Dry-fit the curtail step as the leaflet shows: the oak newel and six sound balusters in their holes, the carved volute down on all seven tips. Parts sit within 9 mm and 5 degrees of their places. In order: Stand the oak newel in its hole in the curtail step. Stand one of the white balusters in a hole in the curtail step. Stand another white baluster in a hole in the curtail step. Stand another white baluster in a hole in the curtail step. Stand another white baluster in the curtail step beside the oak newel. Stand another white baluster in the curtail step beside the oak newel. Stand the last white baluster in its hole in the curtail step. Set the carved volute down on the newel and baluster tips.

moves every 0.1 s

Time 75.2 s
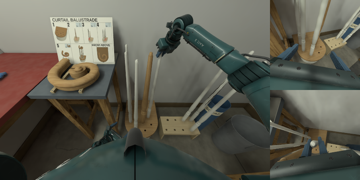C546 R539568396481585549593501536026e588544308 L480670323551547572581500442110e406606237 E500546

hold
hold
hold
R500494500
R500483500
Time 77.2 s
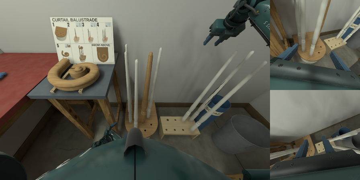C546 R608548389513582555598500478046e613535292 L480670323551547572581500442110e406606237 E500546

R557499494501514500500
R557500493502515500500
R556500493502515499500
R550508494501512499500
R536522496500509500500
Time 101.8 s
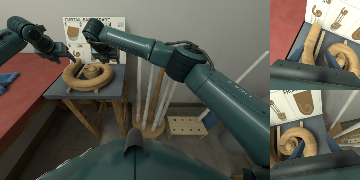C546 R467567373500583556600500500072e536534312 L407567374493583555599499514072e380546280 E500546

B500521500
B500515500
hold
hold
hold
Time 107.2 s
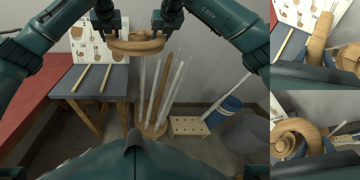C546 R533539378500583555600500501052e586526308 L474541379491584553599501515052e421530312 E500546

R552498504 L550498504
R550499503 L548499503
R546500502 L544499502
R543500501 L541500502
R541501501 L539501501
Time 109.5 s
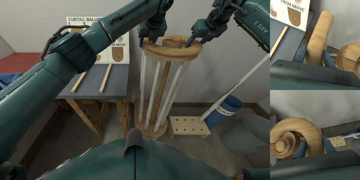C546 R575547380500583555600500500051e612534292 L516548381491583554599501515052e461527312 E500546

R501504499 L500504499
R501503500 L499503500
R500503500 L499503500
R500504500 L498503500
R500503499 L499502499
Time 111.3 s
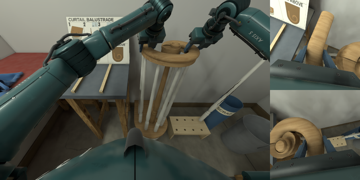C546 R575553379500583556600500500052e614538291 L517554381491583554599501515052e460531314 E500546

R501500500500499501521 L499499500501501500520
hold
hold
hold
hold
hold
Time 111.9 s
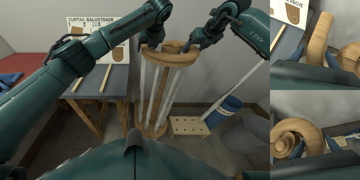C546 R576553380499583556600501501073e614538291 L516554381491583555599501514072e459531314 E500546

R499495499 L500495499
R499485498 L500485498
R499474492 L500474492e500483498
R500467485 L500467484e498480498
R501466476 L500466476e495483498
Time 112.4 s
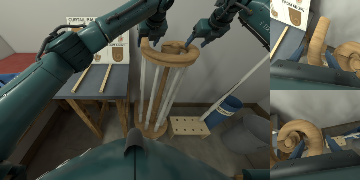C546 R576544376498583556600501501073e614534291 L516545377491583555599501514072e459526313 E500546

R500470468 L500469468e491485498
R500476468 L500476468e490484498
R500483475 L500483475500500500500e490481497
R500490485500500500500 L500491485e492485497
R500497494 L500496494e498495499
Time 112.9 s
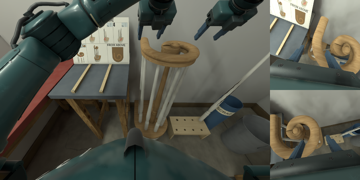C546 R576532362499582556600501501073e618530286 L516533364492583556599501514072e454517312 E500546

hold
hold
hold
L500500500
hold
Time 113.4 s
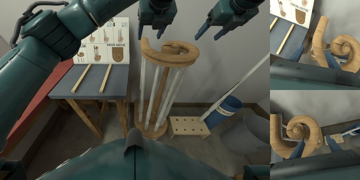C546 R576532362499583556600501501073e618530286 L516533363491583555599501514072e454517312 E500546

hold
hold
hold
hold
hold
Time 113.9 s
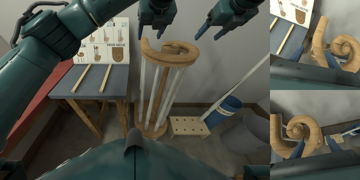C546 R575532362499583556600501501073e618530286 L516533363491583555599501514072e454517312 E500546

done
